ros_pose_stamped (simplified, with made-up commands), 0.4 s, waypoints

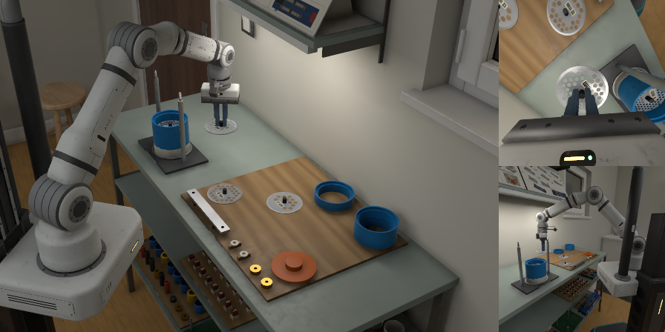R 264 597 157, 0 1 -100, -99 -17 0, 11. Base. Camera 764 -1030 1099, -20 81 -54, 97 25 0
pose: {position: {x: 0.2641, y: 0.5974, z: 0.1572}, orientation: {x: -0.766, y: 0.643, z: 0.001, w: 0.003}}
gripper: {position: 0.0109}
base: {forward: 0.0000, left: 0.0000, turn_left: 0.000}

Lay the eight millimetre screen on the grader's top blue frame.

pose: {position: {x: 0.1726, y: 0.6375, z: 0.1724}, orientation: {x: -0.766, y: 0.643, z: 0.003, w: 0.003}}
gripper: {position: 0.0002}
